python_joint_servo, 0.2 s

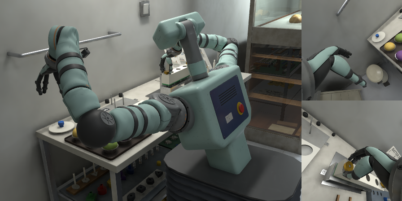R joints 85 99 -31 135 123 -116 115, 468 -286 161, 0 0 -100, 96 -29 0, 36, tips 12 15 104, 20 64 105, 5 63 105. L joints 132 123 -68 116 140 -114 67, 419 421 272, 0 0 -100, -100 -9 0, 81, tips 13 10 103, 18 -89 104, 3 -90 105. Torso joints 91. Base. Camera -380 952 592, 57 -74 -37, -80 -60 -4
right.servo_j([1.475, 1.733, -0.536, 2.359, 2.139, -2.017, 2.011])
right.gripper.move(0.036)
right.move_thumb(0.012, 0.015, 0.104)
right.move_index(0.020, 0.064, 0.105)
right.move_middle(0.005, 0.063, 0.105)
left.servo_j([2.310, 2.149, -1.195, 2.018, 2.448, -1.989, 1.170])
left.gripper.move(0.081)
left.move_thumb(0.013, 0.010, 0.103)
left.move_index(0.018, -0.089, 0.104)
left.move_middle(0.003, -0.090, 0.105)
torso.move(0.091)
base.move(0.000, 0.000, 0.000)

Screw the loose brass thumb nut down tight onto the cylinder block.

right.servo_j([1.300, 1.851, -0.413, 2.334, 2.076, -1.684, 1.574])
right.gripper.move(0.035)
right.move_index(0.020, 0.063, 0.105)
right.move_middle(0.005, 0.063, 0.106)
left.servo_j([2.310, 2.150, -1.193, 2.019, 2.450, -1.991, 1.171])
